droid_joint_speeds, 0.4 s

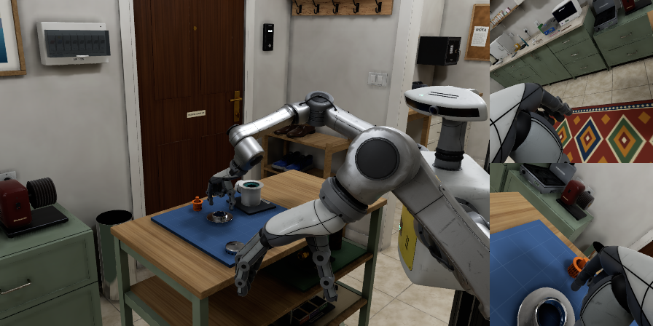R joints 100 59 -99 91 -109 66 -98, 692 -232 922, 0 0 -100, 92 -39 0, 45, tips 12 9 134, 16 92 136, 7 47 80, -11 44 71. L joints -22 88 68 119 99 -97 24, 382 552 1156, 0 0 -100, -100 0 0, 104, tips 9 10 133, 25 -112 135, 7 -113 135, -11 -113 131. Torso joints 608. Camera 342 1088 1511, 19 -93 -30, -98 -20 2

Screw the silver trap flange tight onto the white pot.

[-0.04, -0.08, -0.05, -0.02, -0.06, -0.05, 0.10, 0.66, 0.003, 0.018, 0.000, 0.000, -0.013, 0.000, 0.000, 0.000, 0.000, 0.000, 0.000, 0.000, 0.00, 0.00, 0.00, 0.00, 0.00, 0.00, 0.00, 0.00, 0.000, 0.000, 0.000, 0.000, 0.000, 0.000, 0.000, 0.000, 0.000, 0.000, 0.000, 0.000, 0.000]
